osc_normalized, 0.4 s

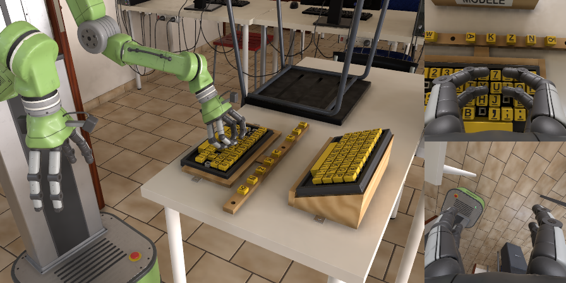R 478 -197 210, 1 2 -100, 57 -82 -1, 126, tips 18 -74 147, 18 74 147, -18 74 147, -18 -74 147. L 496 303 57, 55 9 -83, 15 -99 0, 19, tips 18 18 131, 18 -17 130, -18 -19 131, -18 19 131. Base. Camera 1111 -470 653, -58 64 -51, 75 66 -4

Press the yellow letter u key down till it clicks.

[0.000, 0.000, 0.000, 0.000, 0.000, 0.000, -1.00, 0.000, 0.000, 0.000, 0.000, 0.000, 0.000, 0.000, 0.000, 0.000, 0.000, 0.000, 0.000, 0.007, -0.005, -0.003, 0.000, 0.000, 0.000, 0.80, 0.000, -0.033, 0.006, 0.000, 0.031, 0.004, 0.000, 0.038, 0.004, 0.000, -0.038, 0.004, 0.000, 0.000, 0.000]
